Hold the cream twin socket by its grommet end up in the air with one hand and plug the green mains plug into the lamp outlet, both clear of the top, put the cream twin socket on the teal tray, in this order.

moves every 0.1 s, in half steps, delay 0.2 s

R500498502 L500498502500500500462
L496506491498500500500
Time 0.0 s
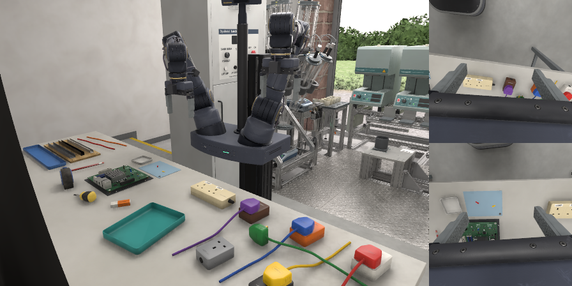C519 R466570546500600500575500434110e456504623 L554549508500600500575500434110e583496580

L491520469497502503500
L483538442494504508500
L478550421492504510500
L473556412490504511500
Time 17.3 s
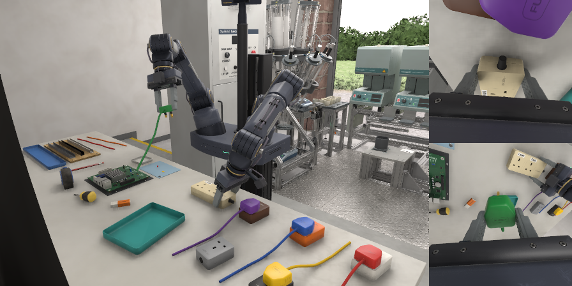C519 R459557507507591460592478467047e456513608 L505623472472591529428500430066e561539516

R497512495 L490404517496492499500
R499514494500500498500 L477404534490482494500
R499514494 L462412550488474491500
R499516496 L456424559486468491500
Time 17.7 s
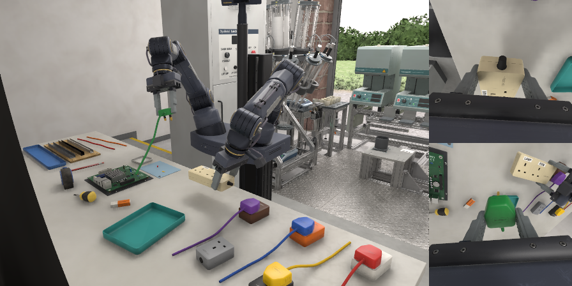C519 R459560505508591460592478467047e456515607 L502605476472593524433499426066e562527523

R501520498 L457432561486468491500
R504522499 L457434561486468491500
R504520499 L458438557488470491500
R504520499 L468448547490476492500
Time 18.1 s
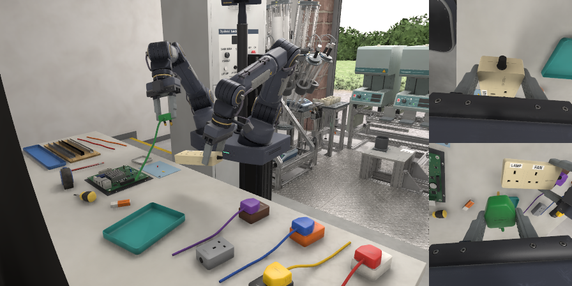C519 R459565503508591460592477467047e456516605 L493590488475597507452494413066e561512537

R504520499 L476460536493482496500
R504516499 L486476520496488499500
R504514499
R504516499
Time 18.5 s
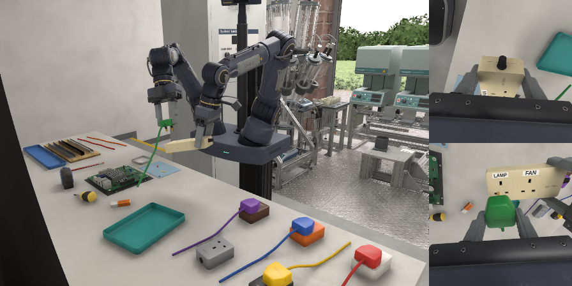C519 R460569503508591460592477467047e456517605 L488583495478598498464490407066e560506544

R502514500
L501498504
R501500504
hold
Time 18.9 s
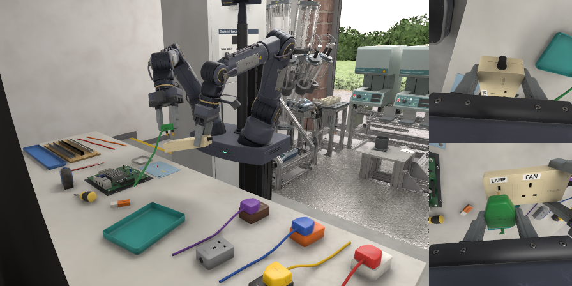C519 R460572502508591460592477467047e456517604 L488583495478598498465491407066e560506544

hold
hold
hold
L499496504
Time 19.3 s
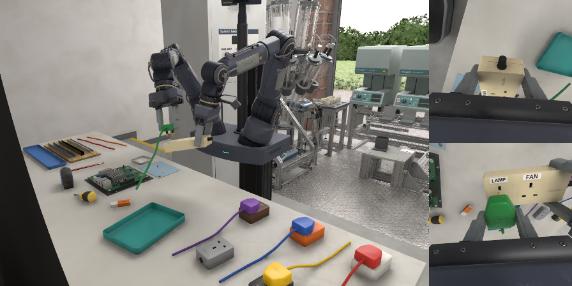C519 R461572502508591460592477467047e456517604 L488583495478598498464490407066e560506544

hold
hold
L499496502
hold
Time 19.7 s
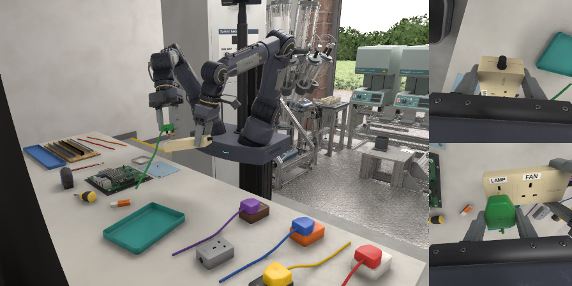C519 R461572502508591460592477467047e456517604 L488582495478598498464490407066e560506544

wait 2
R500500502502500500500
R500504502506500499500
R503508503508498498500
R503508503508498498500
R503506503505498497500
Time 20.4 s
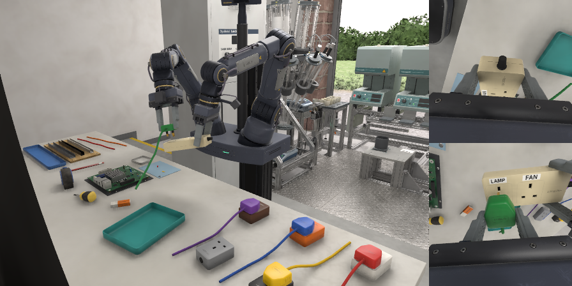C519 R461573502509592463592478466047e456519602 L488582495478598498464490407066e560506544

R502508501505498497500
R502510501
R502510501
R502510501
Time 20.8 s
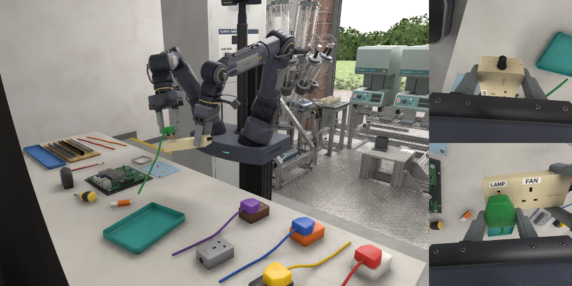C519 R461575502511594467592477467047e456521600 L488582495478598498464490407066e560506544

R500508502
R500510502
R500512500
R502514500500500498500
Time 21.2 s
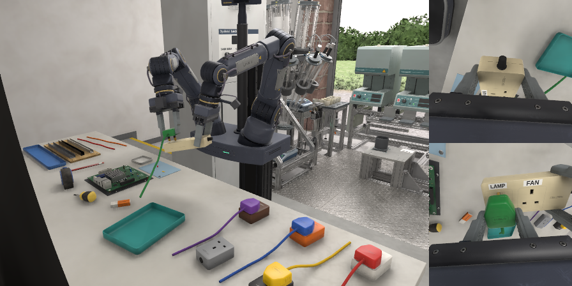C519 R462577501511594467592477467047e456522600 L488583495479598498465490407066e559506544

R502514500
hold
L499496502500500502490
R501494506500500502500 L499496502500500502490
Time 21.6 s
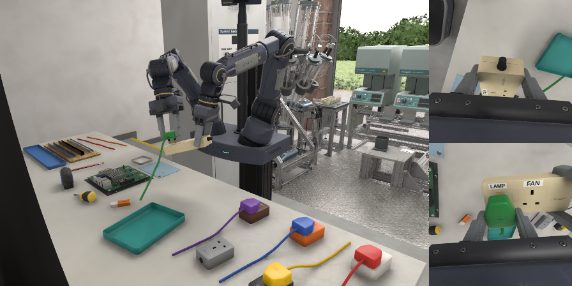C519 R462579501512594467591476467047e456522599 L488583495479598498464491407065e559506544

R501492506 L499496502500500502490
R501492504
R501494504
L500500502
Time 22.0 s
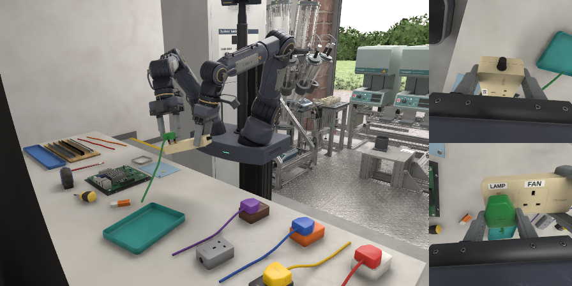C519 R462579501511594467592478467047e456522599 L487582495478598499463491407066e560506544

hold
hold
hold
hold
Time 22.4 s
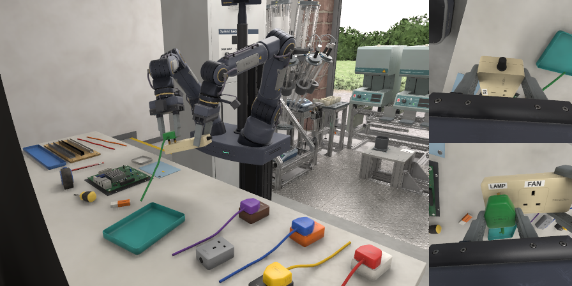C519 R462579501511594467592478467047e456522599 L487582495478598499464491407066e560506544

R499496504496498493500 L500500502498498499500
R497496503495498487500
R497498503495498489500
Re485508499 L499496504
